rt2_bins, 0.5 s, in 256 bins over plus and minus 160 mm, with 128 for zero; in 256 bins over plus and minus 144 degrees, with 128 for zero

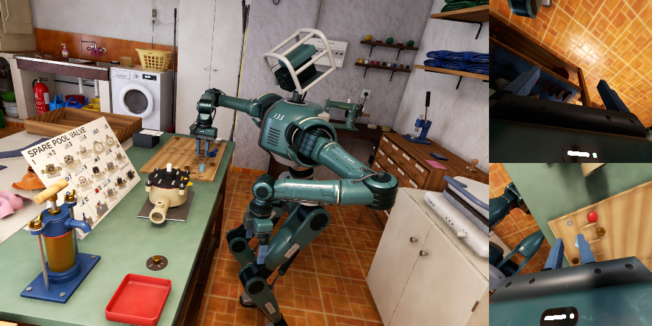R 373 -137 949, 0 0 -100, 89 -45 0, 27. L 281 403 853, 0 0 -100, 0 100 0, 110. Base. Camera 579 1092 1437, -29 -88 -38, -96 27 12

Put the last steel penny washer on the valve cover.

0 128 128 76 128 128 128 192 128 128 128 128 128 128 0 128 128 128
